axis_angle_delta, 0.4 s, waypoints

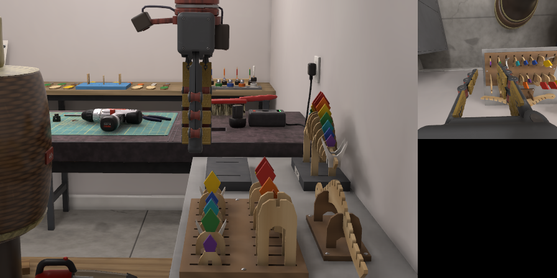R 522 -405 212, -1 0 -100, 2 100 0, 50. Camera 527 -1311 382, 2 98 -19, 100 -2 0

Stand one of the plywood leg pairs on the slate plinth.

position: 12.5 1.3 -6.8; rotation: -0.30 -0.76 -0.57 0.9; gripper: 1.8
